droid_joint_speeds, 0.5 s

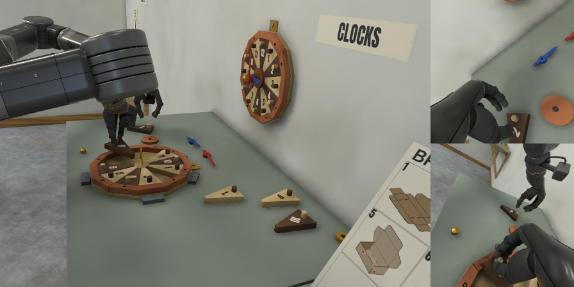R joints 112 19 -107 117 75 -38 45, 363 94 75, -5 7 -100, 43 90 4, 4, tips 15 35 124, 23 52 125, 6 55 125, -10 43 56, -22 42 51. L joints 116 66 -116 116 62 -61 64, 497 305 66, 0 0 -100, -100 -9 0, 30, tips 15 -24 125, 24 -70 125, 6 -70 126, -10 -40 66, -22 -40 59. Torso joints 248. Base. Camera 274 -843 455, 36 85 -39, 93 -37 5

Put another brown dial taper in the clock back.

[-0.01, -0.02, -0.04, -0.01, -0.05, -0.04, 0.00, 1.00, 0.000, 0.000, 0.000, 0.000, 0.000, 0.000, 0.000, 0.000, 0.000, 0.000, 0.000, 0.000, 0.000, 0.000, 0.000, 0.00, 0.00, 0.00, 0.00, 0.00, 0.00, 0.00, 0.69, 0.000, 0.000, 0.000, 0.000, 0.000, 0.000, 0.000, 0.000, 0.000, 0.000, 0.000, 0.000, 0.000, 0.000, 0.000, 0.000, 0.000, 0.000, 0.000]
